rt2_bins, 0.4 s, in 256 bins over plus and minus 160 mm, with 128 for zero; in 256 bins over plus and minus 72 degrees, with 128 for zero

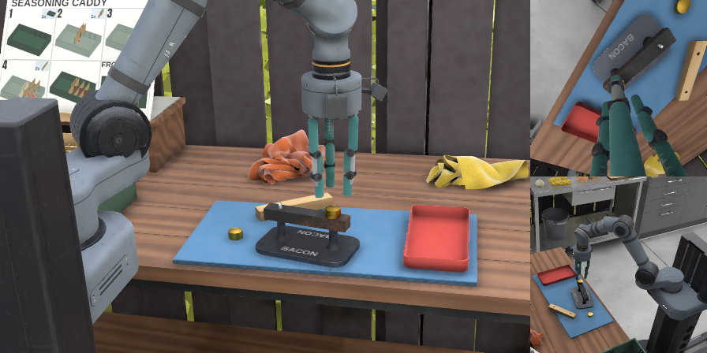R 444 -326 143, -1 1 -100, 20 98 1, 41. Camera -795 -570 674, 89 26 -37, 26 -96 -5

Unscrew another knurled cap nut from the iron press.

0 128 128 126 128 128 126 174
